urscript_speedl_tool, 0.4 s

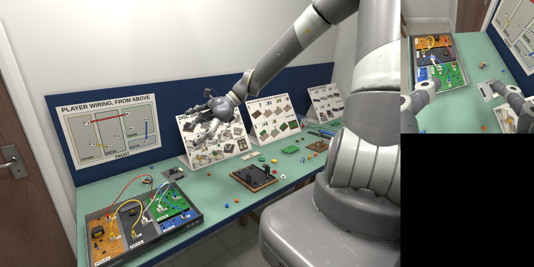R -34 277 705, -77 64 -5, -18 -14 97, 90, tips 0 -58 176, 30 124 157, 0 56 178, -30 125 157. Base. Camera 1380, -2 37 93, 100 5 0

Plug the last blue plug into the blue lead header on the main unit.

speedl(in_tool([0.009, 0.007, -0.020, -0.03, 0.04, 0.04]), a=5)
rq_move(0)
set_thumb([0.000, -0.061, 0.001])
set_index([0.000, 0.000, 0.000])
set_middle([0.000, 0.072, -0.001])
set_ring([0.000, 0.000, 0.000])
set_base([0.000, 0.000, 0.000])
